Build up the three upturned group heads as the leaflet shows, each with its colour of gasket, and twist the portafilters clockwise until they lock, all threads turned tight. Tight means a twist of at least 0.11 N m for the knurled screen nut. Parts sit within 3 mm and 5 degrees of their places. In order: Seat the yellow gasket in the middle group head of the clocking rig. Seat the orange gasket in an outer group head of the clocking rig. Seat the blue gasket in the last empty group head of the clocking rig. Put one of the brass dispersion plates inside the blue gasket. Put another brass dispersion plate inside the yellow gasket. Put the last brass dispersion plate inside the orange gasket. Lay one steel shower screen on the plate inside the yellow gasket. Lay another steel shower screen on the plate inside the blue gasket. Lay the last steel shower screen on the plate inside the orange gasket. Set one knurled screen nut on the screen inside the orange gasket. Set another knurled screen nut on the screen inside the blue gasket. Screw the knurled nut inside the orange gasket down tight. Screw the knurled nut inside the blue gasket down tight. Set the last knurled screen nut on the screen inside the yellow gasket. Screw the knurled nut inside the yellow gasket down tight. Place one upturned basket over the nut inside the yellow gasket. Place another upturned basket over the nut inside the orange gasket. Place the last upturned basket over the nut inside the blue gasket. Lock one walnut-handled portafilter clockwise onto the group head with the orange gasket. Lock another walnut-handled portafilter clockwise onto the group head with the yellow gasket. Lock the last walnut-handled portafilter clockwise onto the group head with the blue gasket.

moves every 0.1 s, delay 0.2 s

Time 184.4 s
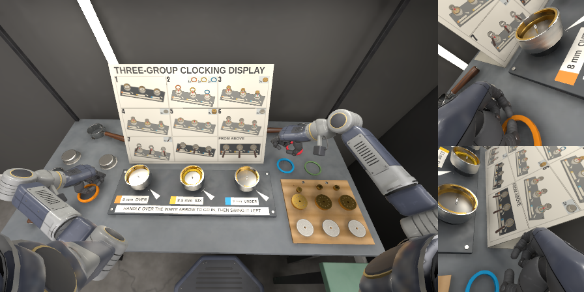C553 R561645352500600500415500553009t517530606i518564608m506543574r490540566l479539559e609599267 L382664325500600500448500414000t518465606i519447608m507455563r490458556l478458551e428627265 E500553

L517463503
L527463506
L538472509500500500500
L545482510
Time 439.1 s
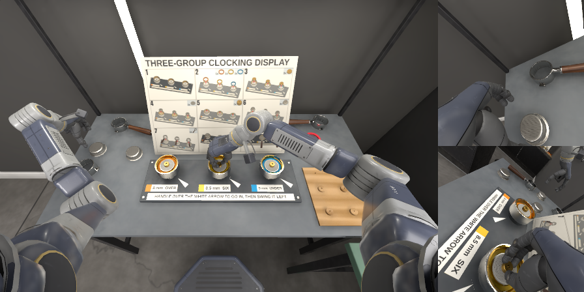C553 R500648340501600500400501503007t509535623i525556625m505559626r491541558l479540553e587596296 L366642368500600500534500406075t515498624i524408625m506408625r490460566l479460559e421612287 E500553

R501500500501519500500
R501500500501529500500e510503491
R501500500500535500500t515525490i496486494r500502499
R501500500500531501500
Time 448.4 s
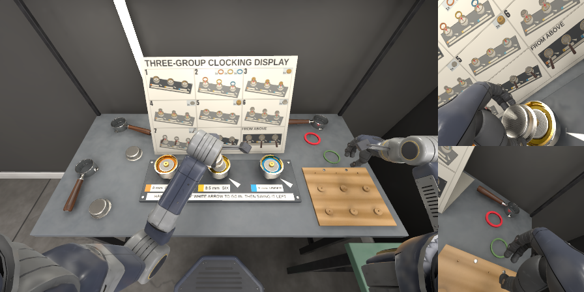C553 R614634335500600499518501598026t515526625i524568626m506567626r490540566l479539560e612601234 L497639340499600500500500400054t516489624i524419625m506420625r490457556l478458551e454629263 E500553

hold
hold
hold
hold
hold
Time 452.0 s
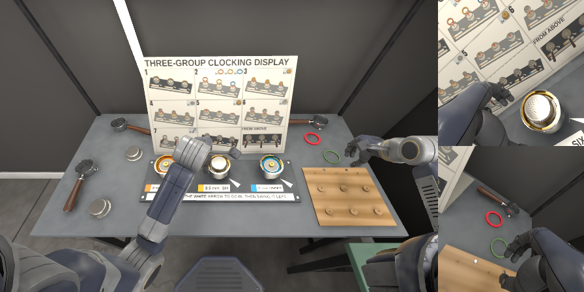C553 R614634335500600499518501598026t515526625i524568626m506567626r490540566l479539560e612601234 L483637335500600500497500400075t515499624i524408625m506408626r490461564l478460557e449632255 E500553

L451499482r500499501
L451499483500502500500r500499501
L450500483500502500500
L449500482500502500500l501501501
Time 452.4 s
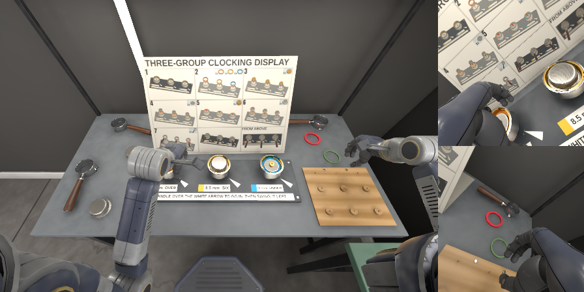C553 R614634335500600499518501598026t515526625i524568626m506567626r490540566l479539560e612601234 L461636328500600500494500400075t515499624i523408625m506408626r490460565l478460559e446633242 E500553

L450500482499502500500
L450500482499502500500
L450500483500502500500
L450500483500503501500
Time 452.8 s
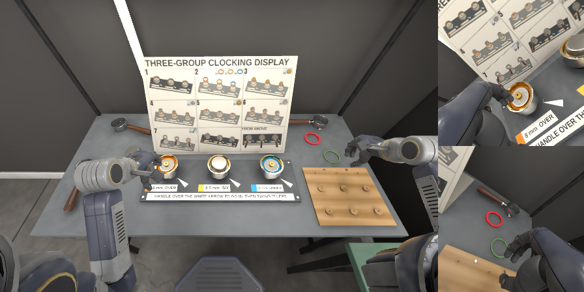C553 R614634336500600499518501598026t515526625i524568626m506567626r490540566l479539560e612601234 L439636320500600500490500400075t515499624i523408625m506408626r490460566l479461560e447633236 E500553

L450501483
L450502482500502500500
L451504482500502500500
L452507483500502500500
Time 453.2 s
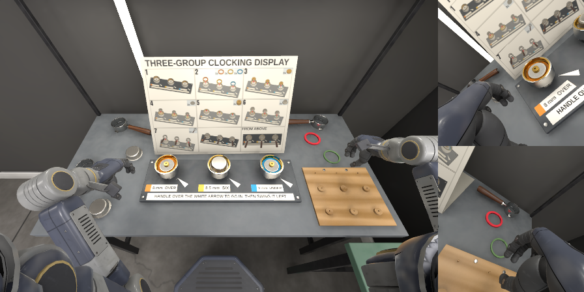C553 R614634336500600499518501598026t515526625i524568626m506567626r490540566l479539560e612601234 L417637313500600500487500401075t515499624i523408625m506408626r490460566l479461560e448633242 E500553

L455512484499502500500
L461517486499502501500
L471520489500502501500
L481520493
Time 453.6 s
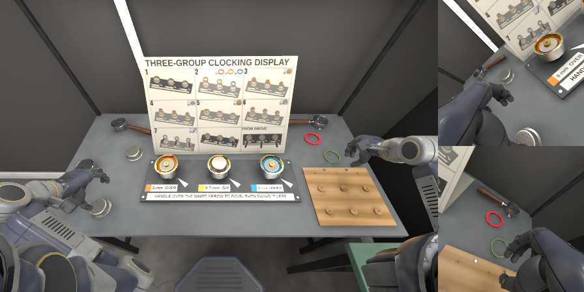C553 R614634336500600499518501598026t515526625i524568626m506567626r490540566l479539560e612601234 L398642306500600500484500401075t515499624i523408625m506408626r490460566l479461560e445632250 E500553

L490517496
L496513497
L499507498500501500500
hold
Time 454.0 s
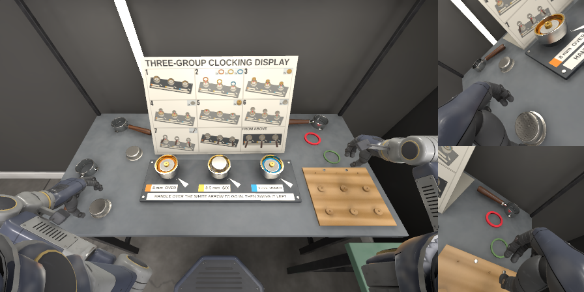C553 R614634336500600499518501598026t515526625i524568626m506567626r490540566l479539560e612601234 L393649304500600500483500401075t515499624i523408625m506408626r490460566l479461560e445633250 E500553

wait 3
L500500499
hold
L500500500
hold
hold
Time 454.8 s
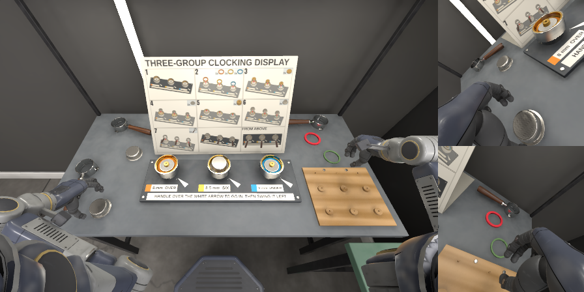C553 R614634336500600499518501598026t515526625i524568626m506567626r490540566l479539560e612601234 L393650304500600500482500402075t515499624i523408625m506408626r490460566l479461560e445633249 E500553

hold
L500505498
L500510498
L500514498499499500500
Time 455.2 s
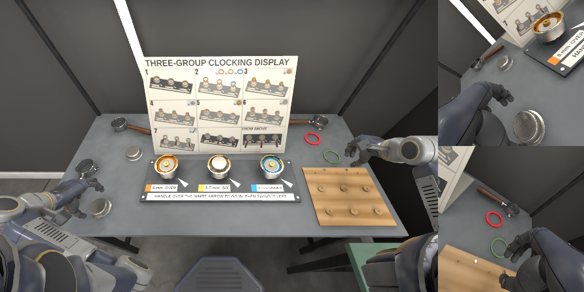C553 R614634336500600499518501598026t515526625i524568626m506567626r490540566l479539560e612601234 L393651304500600500482500402075t515499624i523408625m506408626r490460566l479461560e445633249 E500553

L500515499
L500514499
L500512499
L500509499
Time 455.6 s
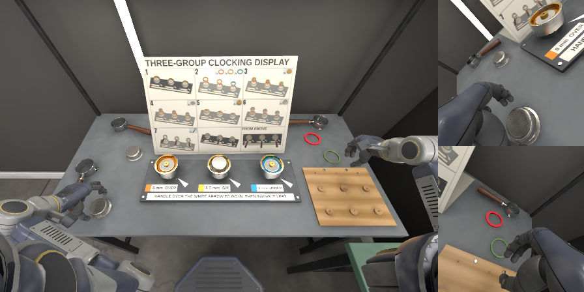C553 R614634336500600499518501598026t515526625i524568626m506567626r490540566l479539560e612601234 L393657304500600499483499401075t515499624i523408625m506408626r490460566l479461560e447633246 E500553

L499506499
hold
hold
Lt500495500i500504500m500504500
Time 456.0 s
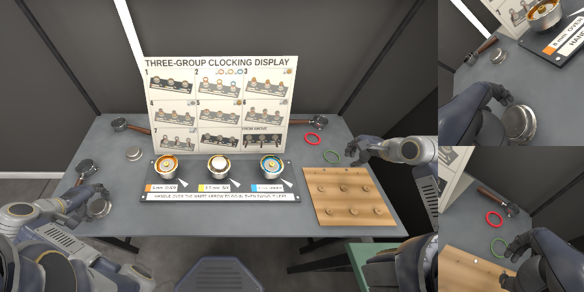C553 R614634336500600499518501598026t515526625i524568626m506567626r490540566l479539560e612601234 L393660304500600499483499402075t515499624i523408625m506408626r490460566l479461560e448633245 E500553

Li500505500m500505500
Lt500495500i500505500
Lt500495500i500505500m500505500
Lt500495500i500505500m500505500
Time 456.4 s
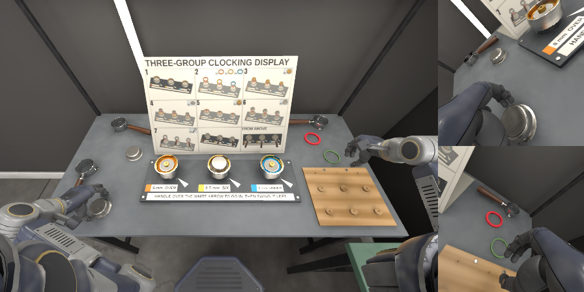C553 R614634336500600499518501598026t515526625i524568626m506567626r490540566l479539560e612601234 L393660304500600499483499401067t515494624i523413625m506412626r490460566l479461560e448633245 E500553

Lt499495500i500505500m500505500
Lt499495500i500505500m500505500
Lt499500500i501500500m500505500
Lt500499500i500501500m500501500
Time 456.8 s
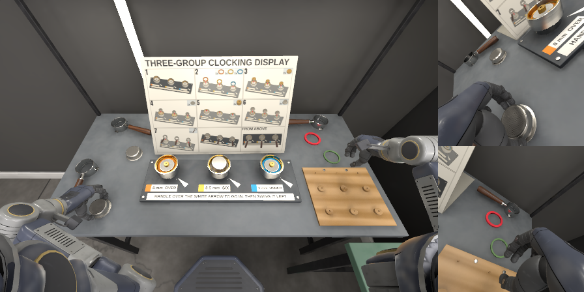C553 R614634336500600499518501598026t515526625i524568626m506567626r490540566l479539560e612601234 L393660304500600499483499401057t515490624i523417625m506418626r490460566l479461560e448633245 E500553

Lt501493500i500503500m500502499r500500499l500500499
Lt501486499i499506500m500504499r500500497l500500497
Lt501484499i499507500m500507499l501500497
Lm500507499r500500497
Lt501485498i499509499m500509498r500500497l501499497
hold
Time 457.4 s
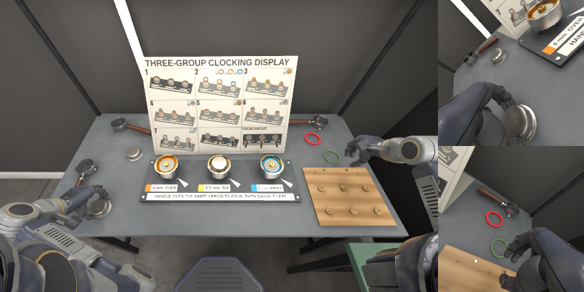C553 R614634336500600499518501598026t515526625i524568626m506567626r490540566l479539560e612601234 L393660304500600499483499401055t515488624i524418626m506418626r490460563l479461557e448633245 E500553

Lr500500497
Lr500500497l500500498
hold
L500498499m500507499r500499497l500500498
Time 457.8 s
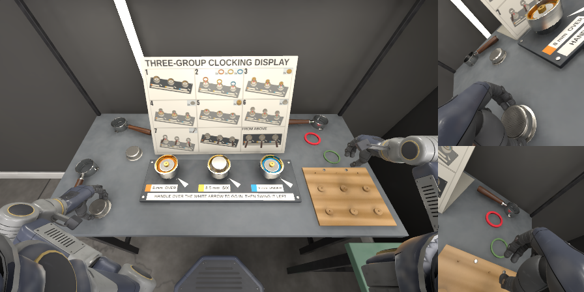C553 R614634336500600499518501598026t515526625i524568626m506567626r490540566l479539560e612601234 L393660304500600499483499401055t515489624i524419625m506419625r491460560l479460554e448633245 E500553

L500495499
L500490500500501500500
L500483500r499499499l500499499
L504474502500503500500
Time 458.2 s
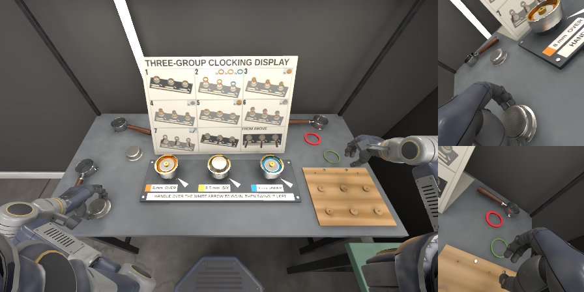C553 R614634336500600499518501598026t515526625i524568626m506567626r490540566l479539560e612601234 L393658304500600499482499402055t515489624i524419625m506419625r491459557l479460552e447633246 E500553

L510467505500505500500
L520466513500506500500r500498499l500499499
L530469520500506499500
L538476524500507499500
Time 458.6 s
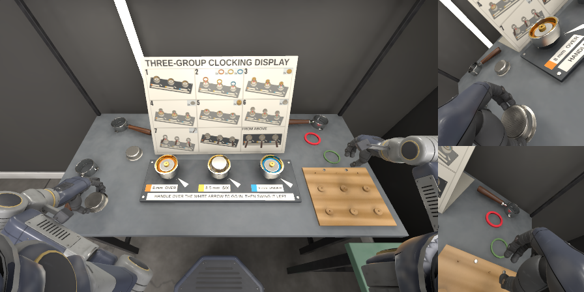C553 R614634336500600499518501598026t515526625i524568626m506567626r490540566l479539560e612601234 L398645308499600500476499403055t515489624i524419625m506419625r490458556l478459551e444632251 E500553

L542484527500507500500
L544492528500507500500
L544496528501507499500
L544498528501507499500
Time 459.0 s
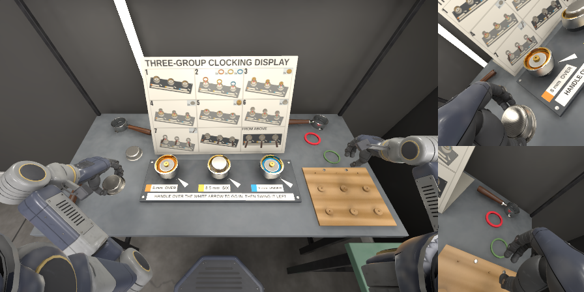C553 R614634336500600499518501598026t515526625i524568626m506567626r490540566l479539560e612601234 L416637319499600499466499406055t515489624i524419625m506419625r490457556l478458551e444632253 E500553

L544500528500507500500
L542502527500506500500
L539503525501506499500
L532503520501505499500
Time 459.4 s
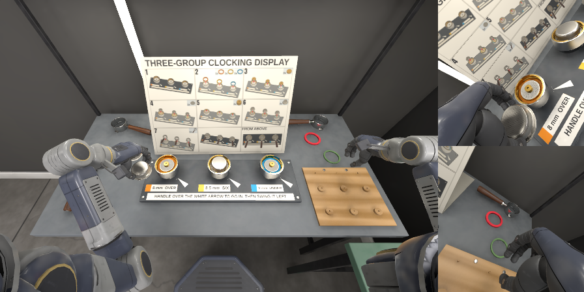C553 R614634335500600499518501598026t515526625i524568626m506567626r490540566l479539560e612601234 L436637332499600499456498410055t515489624i524419625m506419625r490457556l478458551e445632255 E500553

L525504515501504500500
L517506510501503500500
L510506506
hold
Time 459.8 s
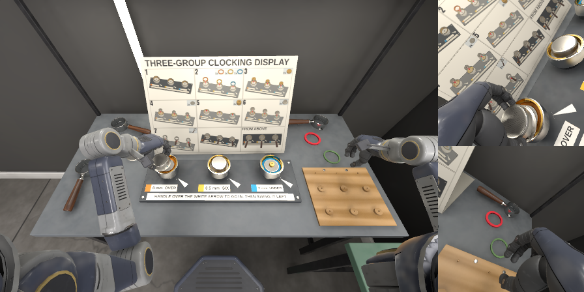C553 R614634335500600499518501598026t515526625i524568626m506567626r490540566l479539560e612601234 L448639339499600499451499413055t515489624i524419625m506419625r490457556l478458551e446631258 E500553

L500501500500501500500
hold
hold
hold
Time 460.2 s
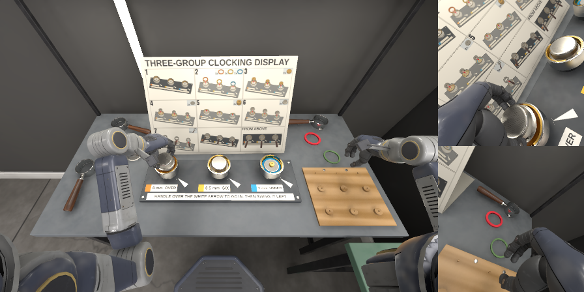C553 R614634335500600499518501598026t515526625i524568626m506567626r490540566l479539560e612601234 L449640341499600499450499414055t515489624i524419625m506419625r490457556l478458551e446631258 E500553

Lt500484499
L499501498
L499504499501500499500
L500507499
L500508499
L499507499
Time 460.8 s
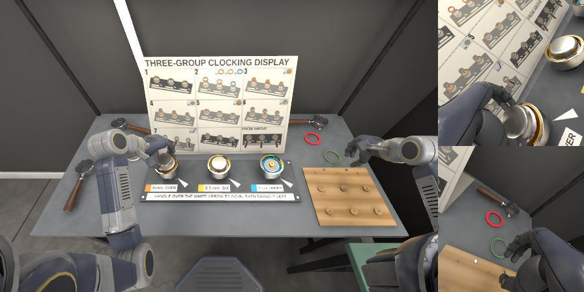C553 R614634335500600499518501598026t515526625i524568626m506567626r490540566l479539560e612601234 L449642341500600500450500414055t514489625i524419625m506419625r490457556l478458551e446632256 E500553

L499505499
L499504499
L499504499
hold
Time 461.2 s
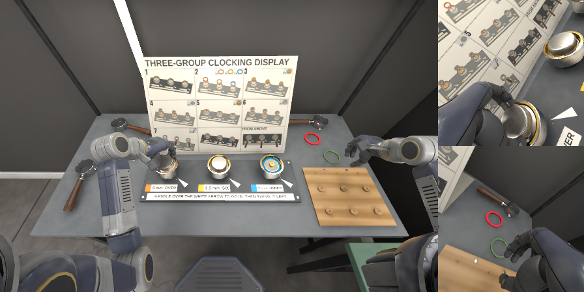C553 R614634335500600499518501598026t515526625i524568626m506567626r490540566l479539560e612601234 L449645341500600500450500414055t514489625i524419625m506419625r490457556l478458551e446632255 E500553

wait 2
Lt500492500i500504500m500504500
Lt500499500i500501500m500501500
L499499499t500501500i500498500m500498500
L499498499t500502500i500497500m500497500
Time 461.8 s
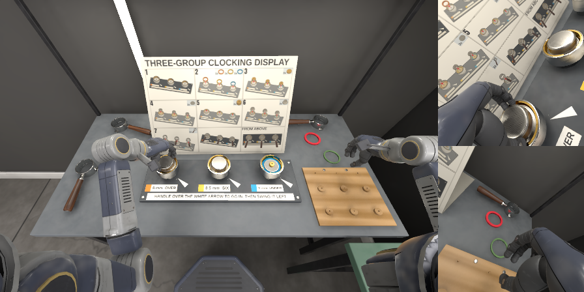C553 R614634335500600499518501598026t515526625i524568626m506567626r490540566l479539560e612601234 L449646341500600500450500414055t514489625i524419626m506419626r490457556l478458551e446632254 E500553

L499497499t500503500i500496500m500496500
L499496499t500501500i500499500m500499500
L499492499t500507500i500492500m500492500r500501502l500501501
L498487500r500502506l501502505
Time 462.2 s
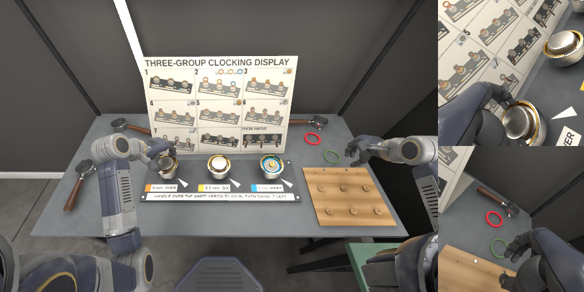C553 R614634335500600499518501598026t515526625i524568626m506567626r490540566l479539560e612601234 L449645340500600500450500414061t514492625i524415626m506415626r490457556l478458551e446632255 E500553

L490483504t501505500r500501504l500501504
L480483510r500503504l500501503
L469488516r500502504l500500502
L460493520
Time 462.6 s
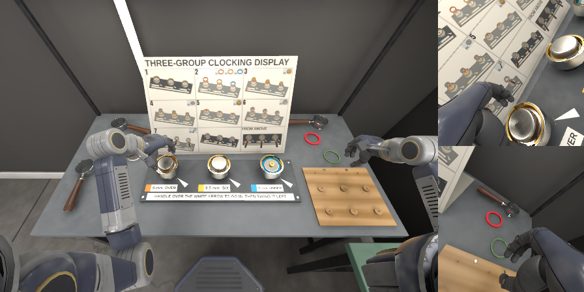C553 R614634335500600499518501598026t515526625i524568626m506567626r490540566l479539560e612601234 L446639342500600500450500414074t515498625i524408626m506408626r490459560l478460555e445630262 E500553

L456496521
L455498521r500500502l500500502
L456502521
L458507521r500499501
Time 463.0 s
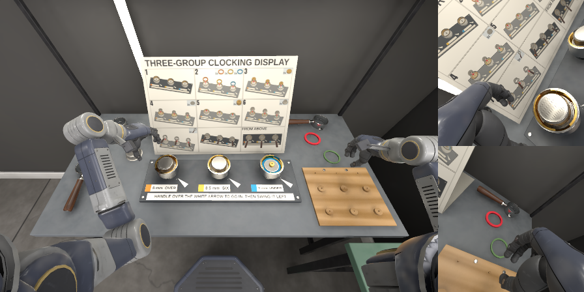C553 R614634335500600499518501598026t515526625i524568626m506567626r490540566l479539560e612601234 L429636351501600500450500414075t515498625i524408626m506408626r490461564l478460556e439625274 E500553

L462513519r500499501l501500501
L468517515
L479521510l500500501
L488521505l500501501
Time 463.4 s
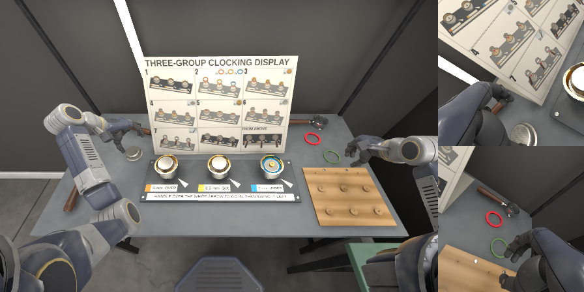C553 R614634335500600499518501598026t515526625i524568626m506567626r490540566l479539560e612601234 L412641360501600500449500414075t515498625i524408626m506408626r490460566l479460558e432620282 E500553

L494517502
L498512500
L500506499
L500502499
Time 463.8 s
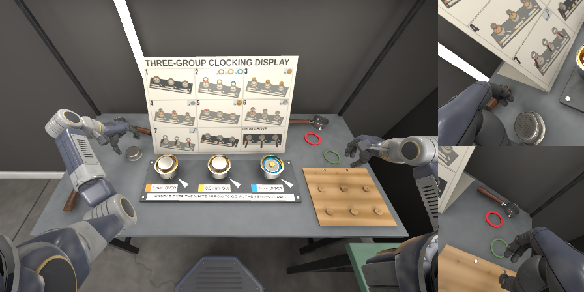C553 R614634335500600499518501598026t515526625i524568626m506567626r490540566l479539560e612601234 L407649363501600500450500414075t515498625i524408626m506408626r490460566l479461559e431620282 E500553

hold
hold
L499504499
L499509499
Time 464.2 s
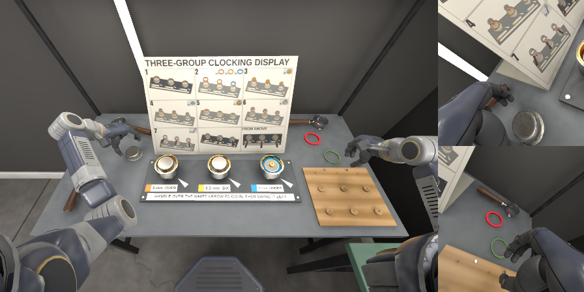C553 R614634335500600499518501598026t515526625i524568626m506567626r490540566l479539560e612601234 L407650363500600500450500414075t515498625i524408626m506408626r490460566l479461559e431620281 E500553

L499513499
L500514500
L500513500
L500511499
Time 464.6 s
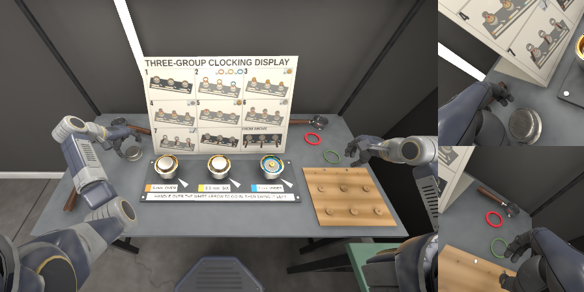C553 R614634335500600499518501598026t515526625i524568626m506567626r490540566l479539560e612601234 L407655363500600500450500414075t515498625i524408626m506408626r490460566l479461559e432621280 E500553

L499509498
L499506498
L500503499
hold
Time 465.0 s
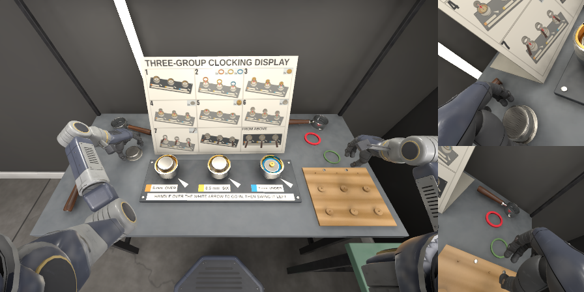C553 R614634335500600499518501598026t515526625i524568626m506567626r490540566l479539560e612601234 L407660363500600500450500414075t515498625i524408626m506408626r490460566l479461559e432621280 E500553

hold
Lt500497500i500503500m500504500
Li500504500m500505500
Lt500497500i500504500
Lt500497500i500504500m500505500
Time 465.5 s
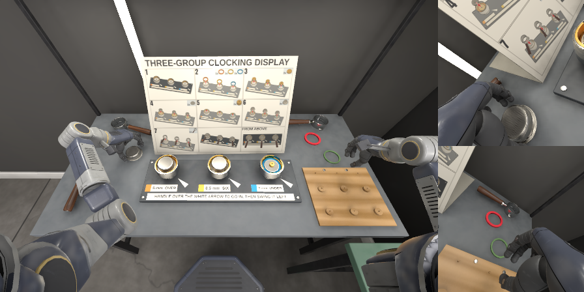C553 R614634335500600499518501598026t515526625i524568626m506567626r490540566l479539560e612601234 L407660363500600500450500414070t515496625i524411626m506411626r490460566l479461559e432621280 E500553

Lt500497500i500504500m500505500
Lt500497500i500505500m500505500
Lt500497500i500504500m500505500
Lt500496500i500505500m500505500
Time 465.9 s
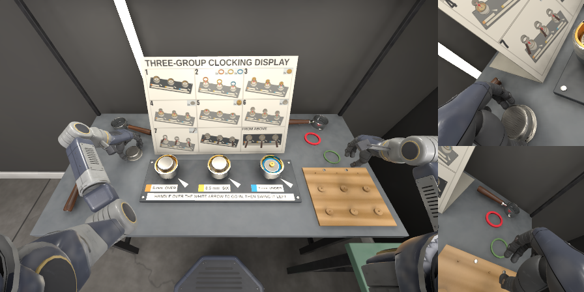C553 R614634335500600499518501598026t515526625i524568626m506567626r490540566l479539560e612601234 L407660363500600500450500414062t515493625i524416626m506417626r490460566l479461559e432621280 E500553

Li500505500m500505500
Lt500501500i500505500m501500500
Lt500499500i500501500m500501499
Lt500493500i500502500m500503499r500500499l500500499
Lt500486499i499504499m500507498r500500497l501500497
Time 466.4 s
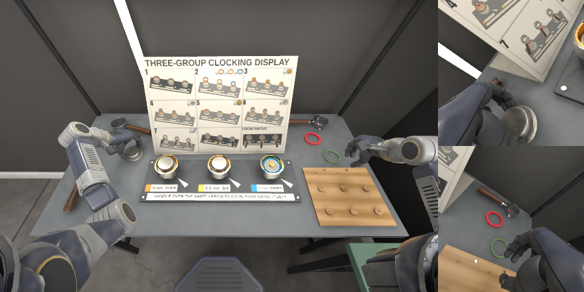C553 R614634335500600499518501598026t515526625i524568626m506567626r490540566l479539560e612601234 L407660363500600500450500414058t515493625i524421626m506420626r490460566l479461559e432621280 E500553

Lt500484499i499506499m500507499
Lm500508498r500500497l501499497
Lt501485498i499508499m500509498r500500497l501499497
hold
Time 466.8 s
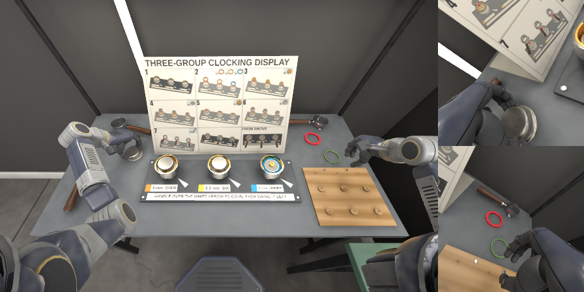C553 R614634335500600499518501598026t515526625i524568626m506567626r490540566l479539560e612601234 L407660363500600500450500414055t515491625i524420625m506421625r490460563l479461556e432621280 E500553

Lt501485499r500500497l500500498
Lr500500497l500500498
L499499499
L499497499t501484499r500499497l500499498
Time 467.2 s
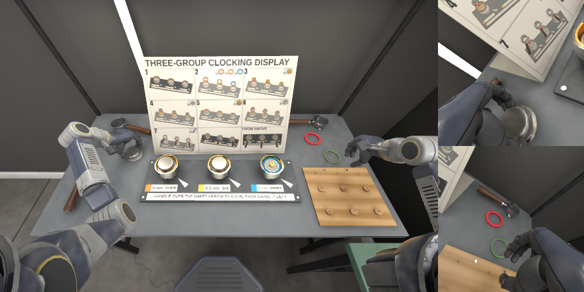C553 R614634335500600499518501598026t515526625i524568626m506567626r490540566l479539560e612601234 L407660363500600500450500414055t515491624i524421625m506421625r491460560l479460554e432621280 E500553

L500495499
L500490499
L501483499m500508499r499499499l500499499
L504474499
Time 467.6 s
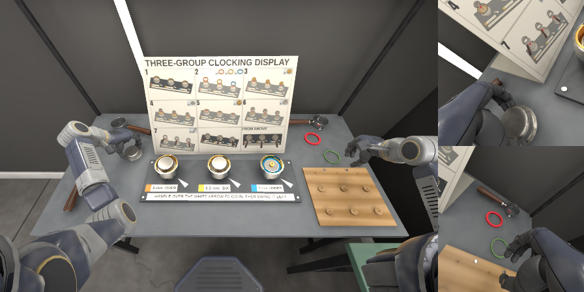C553 R614634335500600499518501598026t515526625i524568626m506567626r490540566l479539560e612601234 L407658363500600500450500414055t515491624i524421625m506421625r491459557l479459552e432621280 E500553

L509467498
L519463496r500498499
L530463494
L540471492499500500500e517503499
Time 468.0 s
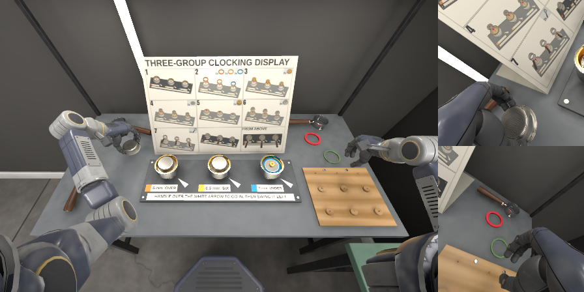C553 R614634335500600499518501598026t515526625i524568626m506567626r490540566l479539560e612601234 L412644362500600501450501414055t515491624i524421625m506421625r490458556l478458551e433621281 E500553

L546480491
L550487491
L551492491
L551496491
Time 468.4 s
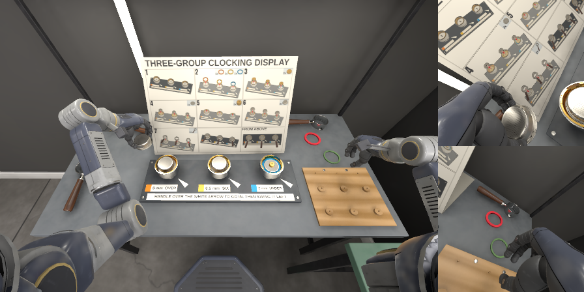C553 R614634335500600499518501598026t515526625i524568626m506567626r490540566l479539560e612601234 L431635359500600500450500413055t515491624i524421625m506421625r490457556l478458551e440623279 E500553

L551499491
L551500491
L551500491
L551499491
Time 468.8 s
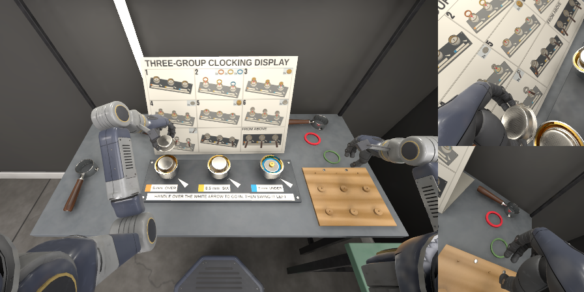C553 R614634335500600499518501598026t515526625i524568626m506567626r490540566l479539560e612601234 L454634355500600500450500414055t515491624i524421625m506421625r490457556l478458551e447626273 E500553

L551499490
L551500490
L551500491
L551500491
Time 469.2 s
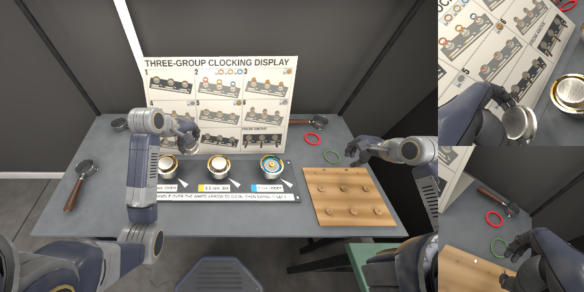C553 R614634335500600499518501598026t515526625i524568626m506567626r490540566l479539560e612601234 L478634352500600500450500414055t515491624i524421625m506421625r490457556l478458551e451628270 E500553

L551499491
L551499490
L551499490
L551499491
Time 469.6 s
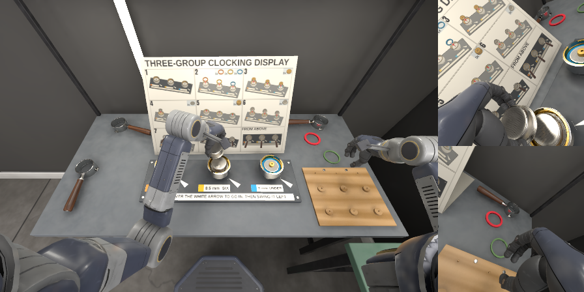C553 R614634335500600499518501598026t515526625i524568626m506567626r490540566l479539560e612601234 L501634348500600499450499414055t515491624i524421625m506421625r490457556l478458551e457627271 E500553

L551499491
L551500491
L550502490
L547504491
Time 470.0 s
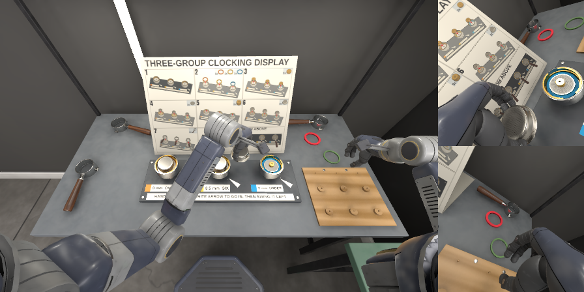C553 R614634335500600499518501598026t515526625i524568626m506567626r490540566l479539560e612601234 L524634344500600499450499414055t515491624i524421625m506421625r490457556l478458551e465623274 E500553

L543505492
L535507493
L526509494
L517510496
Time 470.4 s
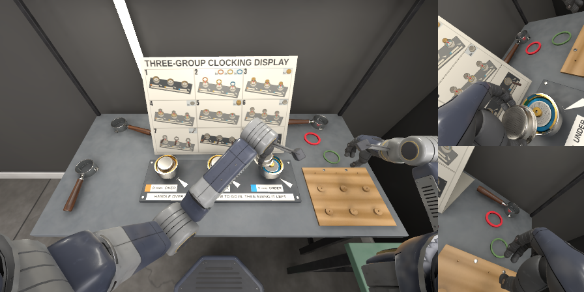C553 R614634335500600499518501598026t515526625i524568626m506567626r490540566l479539560e611601234 L543637341499600499450499414055t515491624i524421625m506421625r490457556l478458551e473619277 E500553

L509509497
L503504498
hold
hold
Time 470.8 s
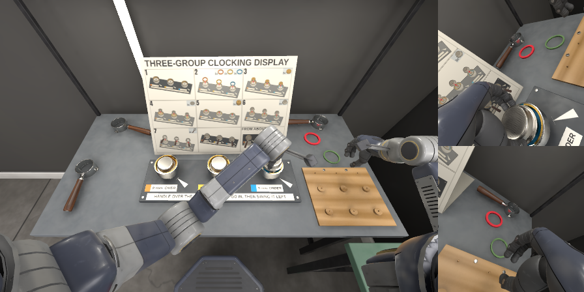C553 R614634335500600499518501598026t515526625i524568626m506567626r490540566l479539560e612601234 L549640340500600500450500414055t515491624i524421625m506421625r490457556l478458551e475618276 E500553

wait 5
L499502500
L499506500
L499508500
L499507500
